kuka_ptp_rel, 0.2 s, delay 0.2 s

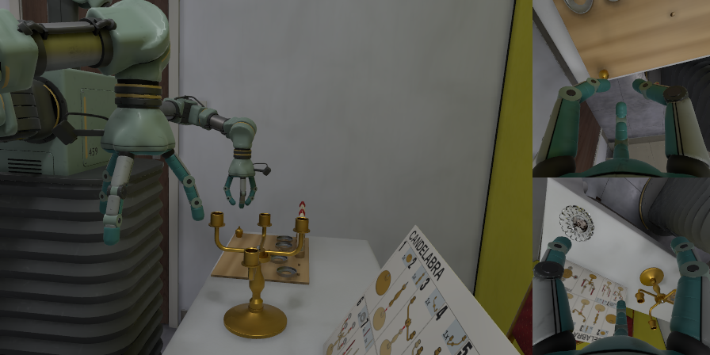R joints 101 72 -79 133 -120 129 106, 329 -328 309, 0 0 -100, 0 100 0, 142, tips 0 -82 147, 71 41 147, -71 41 147. L joints 98 84 -110 119 -123 94 -68, 348 447 149, 0 0 -100, 27 -96 0, 38, tips 0 27 147, 23 -13 147, -23 -13 146. Torso joints 369. Base. Camera 551 -845 464, -9 98 -17, 99 10 4

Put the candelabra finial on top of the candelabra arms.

L: PTP_REL {A1 -3.12, A2 -0.49, A3 -1.50, A4 -2.00, A5 0.61, A6 -5.64, A7 1.32}
L: GRIP(38.0)
